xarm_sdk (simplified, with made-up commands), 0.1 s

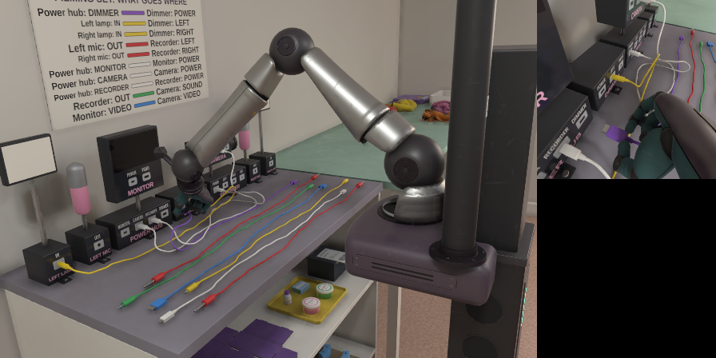R 670 41 57, 50 9 -86, 7 -100 -7, 5, tips 18 32 107, 18 60 108, 7 46 62, -10 43 56, -22 42 51. Base. Camera -188 905 519, 53 -80 -30, -84 -54 -5
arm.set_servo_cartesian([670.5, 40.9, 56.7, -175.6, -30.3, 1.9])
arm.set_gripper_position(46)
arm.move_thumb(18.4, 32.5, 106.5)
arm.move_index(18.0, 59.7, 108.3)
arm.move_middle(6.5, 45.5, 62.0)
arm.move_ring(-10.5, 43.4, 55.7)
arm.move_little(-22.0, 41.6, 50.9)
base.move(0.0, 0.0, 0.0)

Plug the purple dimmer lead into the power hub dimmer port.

arm.set_servo_cartesian([702.3, 34.7, 35.6, -176.5, -30.1, -1.6])
arm.set_gripper_position(0)
arm.move_thumb(18.1, 37.9, 104.3)
arm.move_index(19.2, 52.9, 104.5)
arm.move_middle(6.5, 45.6, 61.9)
arm.move_ring(-10.7, 43.7, 55.4)
arm.move_little(-21.5, 41.6, 50.9)
base.move(0.1, 0.0, 0.0)
